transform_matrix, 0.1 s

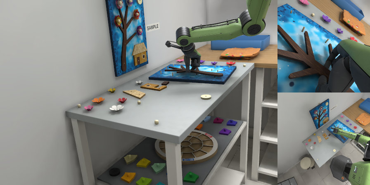R 335 -475 25, 1 0 -100, -44 -90 0, 10, tips 18 29 107, 18 63 108, 6 45 63, -10 43 56. Base. Camera 365 837 379, 18 -93 -32, -98 -15 -10
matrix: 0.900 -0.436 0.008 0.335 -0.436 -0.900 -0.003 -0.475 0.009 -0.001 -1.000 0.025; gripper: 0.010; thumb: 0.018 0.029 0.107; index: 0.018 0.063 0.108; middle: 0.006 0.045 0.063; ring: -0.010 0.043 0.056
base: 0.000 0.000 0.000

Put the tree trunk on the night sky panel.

matrix: 0.900 -0.437 0.008 0.335 -0.437 -0.900 -0.005 -0.475 0.009 0.001 -1.000 0.022; gripper: 0.000; thumb: 0.018 0.039 0.102; index: 0.019 0.053 0.103; ring: -0.010 0.043 0.055
